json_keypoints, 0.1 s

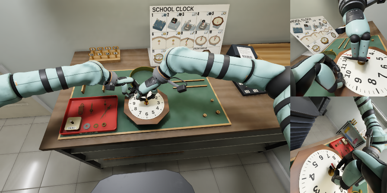R 438 -41 89, 0 1 -100, -14 99 1, 0, tips 14 30 90, 15 47 92, 5 36 61. L 483 5 64, -34 -36 -87, -71 70 -1, 0, tips 15 -31 90, 15 -48 91, 5 -37 62. Base. Head -5 46. Camera 148 -7 519, 58 -6 -81, -8 -100 1
{"right": {"points": [437.8, -43.0, 208.9, 439.2, -51.3, 88.8, 436.5, -31.5, 89.1], "thumb": [14.5, 29.9, 90.4], "index": [15.4, 47.4, 92.0], "middle": [5.5, 36.5, 60.8]}, "left": {"points": [524.2, 47.6, 168.3, 476.2, 11.6, 63.9, 490.4, -2.5, 64.2], "thumb": [14.7, -31.3, 89.9], "index": [15.4, -48.3, 91.1], "middle": [5.3, -36.7, 62.1]}, "base": [0.0, 0.0, 0.000], "head": [-0.086, 0.801]}

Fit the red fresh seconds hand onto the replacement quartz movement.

{"right": {"points": [438.8, -44.0, 208.5, 440.2, -52.3, 88.4, 437.5, -32.5, 88.6], "thumb": [14.5, 31.2, 89.6], "index": [15.4, 46.0, 91.2], "middle": [5.4, 36.6, 60.4]}, "left": {"points": [524.3, 47.5, 167.8, 476.2, 11.5, 63.4, 490.4, -2.6, 63.7], "thumb": [14.5, -30.8, 90.3], "index": [15.3, -48.5, 91.2], "middle": [5.2, -36.7, 62.6]}, "base": [0.1, 0.1, 0.000]}
